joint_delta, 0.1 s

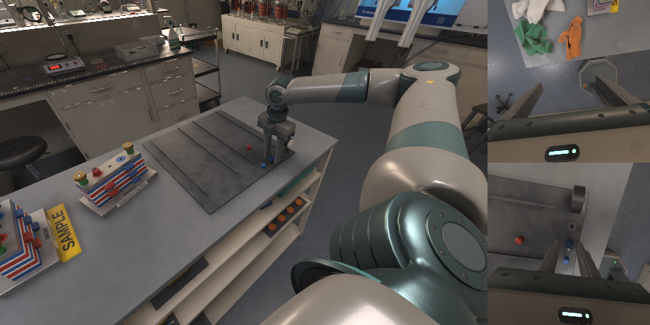R joints 110 80 -123 104 90 -77 -67, 488 -560 36, 0 0 -100, -100 -1 0, 38. L joints 136 68 -94 120 -54 113 -121, 385 377 381, -1 0 -100, 0 -100 0, 128. Torso joints 698. Base. Head -43 42. Camera 114 -58 570, 54 -51 -68, -69 -73 0

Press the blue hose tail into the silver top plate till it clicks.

R502500495500499504501500 B500500500 E501500
